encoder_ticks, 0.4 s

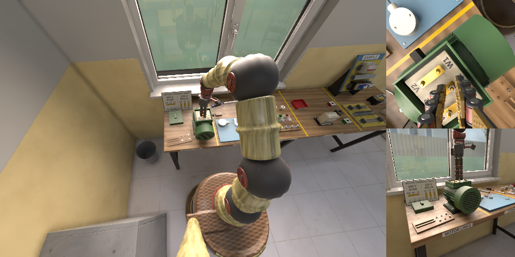R joints -4 15 29 90 0 46 -51, 602 44 212, -1 0 -100, -82 58 1, 14. Torso joints 254. Camera 46 185 950, 51 -6 -86, -11 -99 0
2001,2223,2381,3069,2053,2572,1470,14,254

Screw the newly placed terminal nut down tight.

1998,2224,2385,3068,2050,2567,842,14,254
